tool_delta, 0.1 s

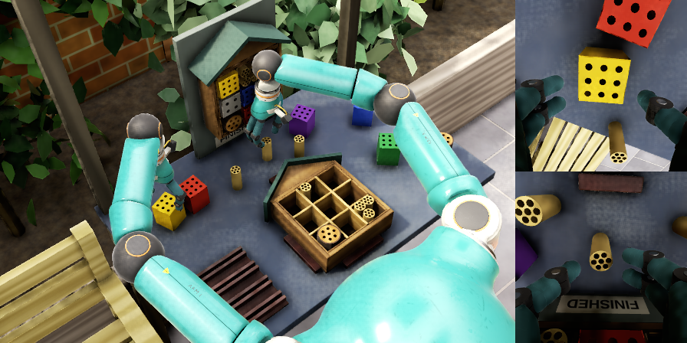R -33 1127 1075, -5 100 3, -74 -1 -68, 41, tips 0 -29 146, 12 28 146, -12 29 146. L -283 1125 875, -1 100 0, 87 1 -49, 72, tips 0 45 145, 12 -44 147, -12 -43 147. Base. Camera 1222, -4 76 64, 100 5 0

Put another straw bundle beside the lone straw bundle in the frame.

R499499500501499500501t500500500i500501500m500500500 L500500500500500500501t500500500i500500500m500500500
